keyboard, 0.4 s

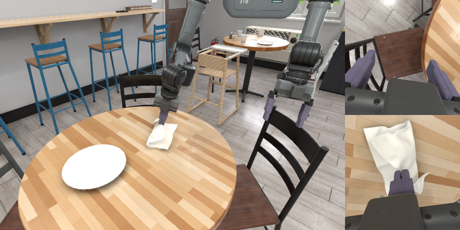R -44 465 716, -23 97 5, -95 -23 20, 2. L 358 360 560, -17 95 -26, -97 -11 23, 94. Base. Camera 1330, 0 52 85, 100 0 0

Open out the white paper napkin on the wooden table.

R> d31 f35 s6 i1 j5 x1
